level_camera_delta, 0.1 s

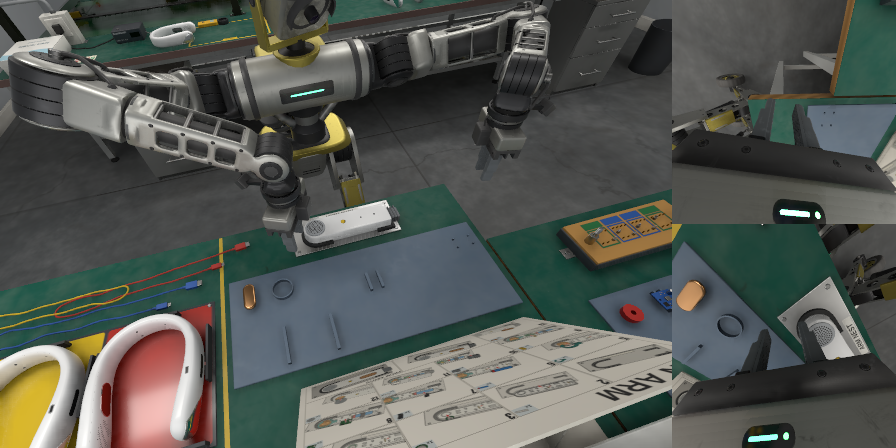R -119 511 390, 0 100 0, 19 0 98, 39. L 297 470 524, 0 100 0, 1 0 -100, 26. Base. Camera 1325, -5 77 63, 100 6 0

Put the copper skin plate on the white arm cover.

R469500463500544500503 L500501500 B500500500
